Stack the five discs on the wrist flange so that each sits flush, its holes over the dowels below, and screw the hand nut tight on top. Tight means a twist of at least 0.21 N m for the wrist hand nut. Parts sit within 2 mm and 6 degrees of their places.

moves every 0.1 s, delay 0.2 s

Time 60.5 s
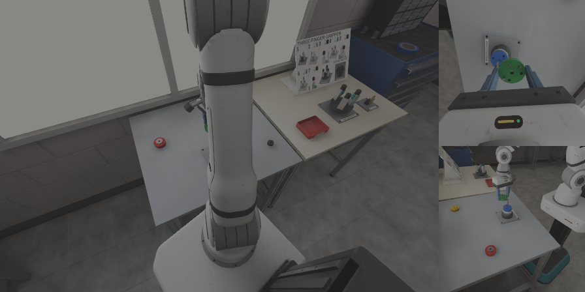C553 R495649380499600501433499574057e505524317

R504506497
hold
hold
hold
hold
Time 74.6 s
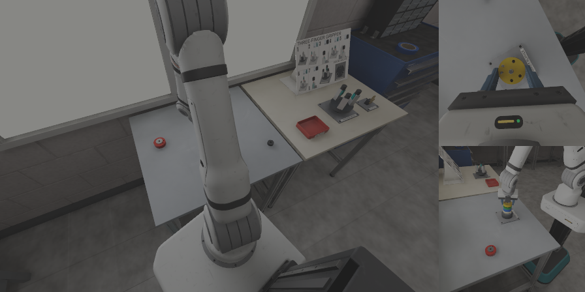C553 R501665374542591501501501400057e492532330

hold
hold
R500501500500500500521
hold
hold
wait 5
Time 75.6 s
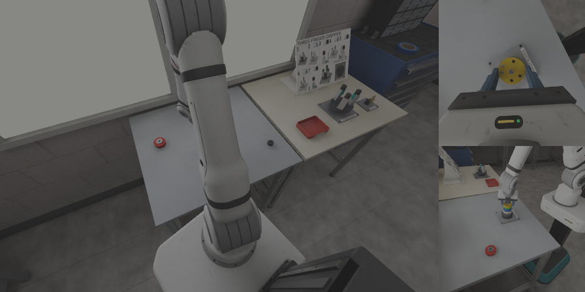C553 R501666374542591501501501400060e492532331

hold
hold
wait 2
R500492500
R499483500
R494469501
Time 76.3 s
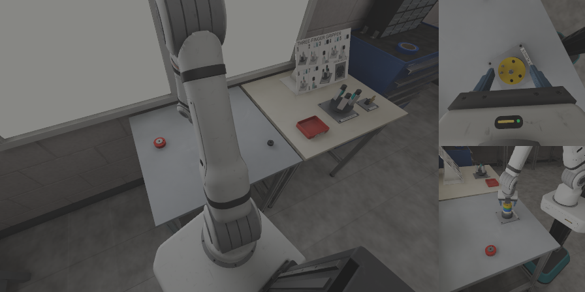C553 R501667374543590501501501400078e492533331

R486462503
R467470509500496502500
R450486513499491504503
R438502516498482507500
R435511516497474511500
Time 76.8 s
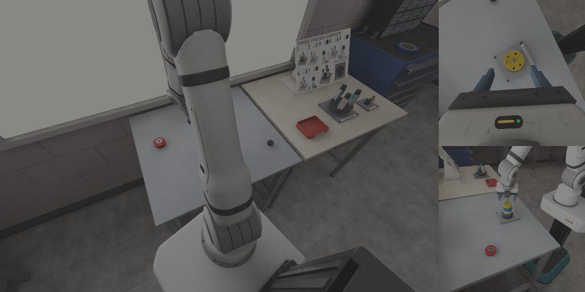C553 R489652377540592503507501400078e490528322

R435517516496469513500
R436519517495468513500
R436521517494469512500
R437522516493469512500
R439525515492469512500
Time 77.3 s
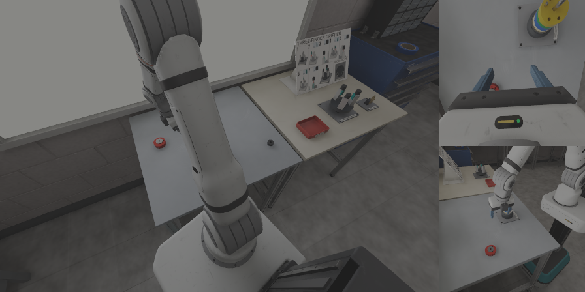C553 R460659384520597511549499413081e482532325

R443529515491470510500
R451534513492476508500
R462536510494483505500
R478531506497491503500
R490523503
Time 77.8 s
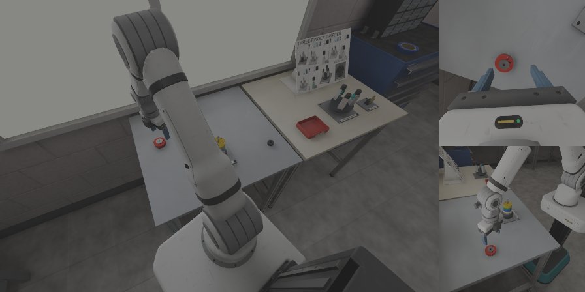C553 R432673391502600502583499445081e470545337

R497513501500499501500
hold
hold
hold
hold
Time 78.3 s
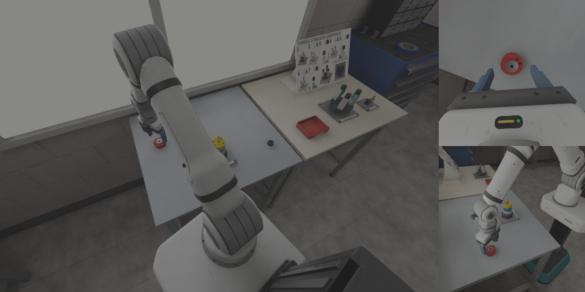C553 R428681392500600500586500450081e464553342

R500506500
R500512500
R500519500
R500520500
R500518500
R500512499
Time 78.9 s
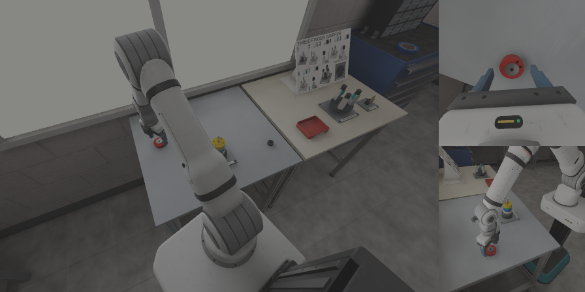C553 R428687392500600500586500450081e463557345

R500506500
hold
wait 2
R500500500500500500464
hold
hold
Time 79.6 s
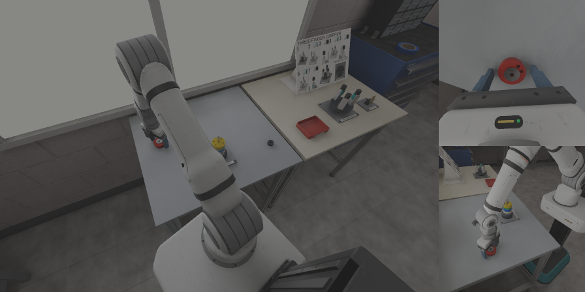C553 R428690392500600500586500450081e462559346

hold
R500499499
hold
hold
hold
